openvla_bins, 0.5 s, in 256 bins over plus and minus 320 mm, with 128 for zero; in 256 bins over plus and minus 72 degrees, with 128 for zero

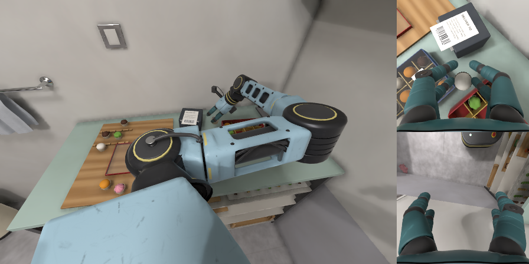R 475 312 131, 0 72 70, -35 -65 67, 112, tips 19 -66 131, 19 66 131, -19 66 131, -19 -66 131. L 71 -81 706, -45 39 80, 56 -58 59, 18, tips 19 19 130, 19 -16 129, -19 -23 131, -19 24 131. Base. Head 70 44. Camera 559, 0 -72 -70

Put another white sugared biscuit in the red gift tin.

128 128 128 128 128 128 255 128 128 128 128 128 128 128 128 128 128 128 128 173 138 131 128 132 133 42 128 128 128 128 128 128 128 128 128 128 128 128 128 128 128 128 128
